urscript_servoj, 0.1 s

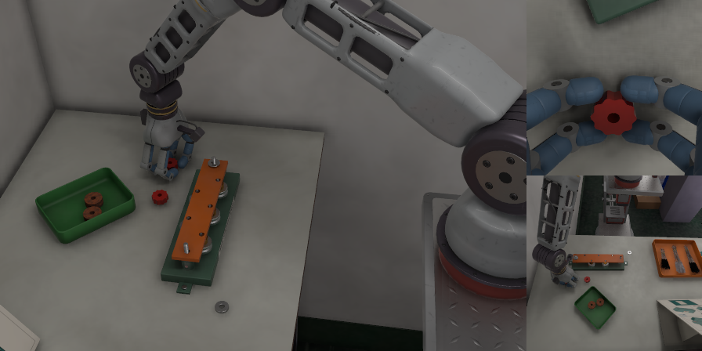R joints 29 66 75 0 39 -100, 818 -324 0, 0 0 -100, 33 94 0, 11, tips 18 -15 131, 18 13 131, -18 13 131, -18 -13 131. Torso joints 506. Base. Camera 441 735 972, 13 -73 -67, -99 -16 -2
servoj([0.5039, 1.1605, 1.3006, 0.0053, 0.6791, -1.7390])
rq_move(232)
set_thumb([0.018, -0.015, 0.131])
set_index([0.018, 0.013, 0.131])
set_middle([-0.018, 0.013, 0.131])
set_ring([-0.018, -0.013, 0.131])
set_torso([0.506])
set_base([0.000, 0.000, 0.0000])

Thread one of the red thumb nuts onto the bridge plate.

rq_move(238)
set_thumb([0.018, -0.013, 0.130])
set_index([0.018, 0.012, 0.130])
set_middle([-0.018, 0.011, 0.131])
set_ring([-0.018, -0.012, 0.131])
